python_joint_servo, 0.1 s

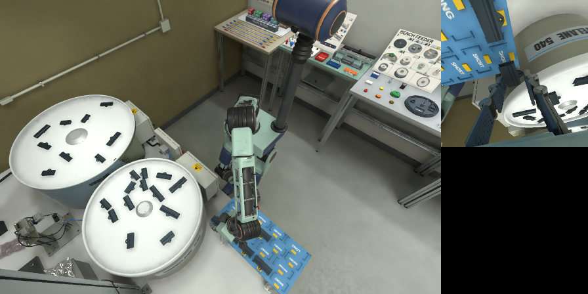R joints -31 49 14 81 -35 75 -35, 490 230 47, 4 -50 -87, 100 6 1, 36. Torso joints 424. Base. Camera 657 446 1011, -40 -41 -82, -70 72 -3
arm.servo_j([-0.536, 0.847, 0.238, 1.420, -0.612, 1.301, -0.606])
arm.gripper.move(0.036)
torso.move(0.424)
base.move(0.000, 0.000, 0.000)

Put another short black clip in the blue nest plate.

arm.servo_j([-0.549, 0.874, 0.238, 1.412, -0.589, 1.299, -0.558])
arm.gripper.move(0.031)
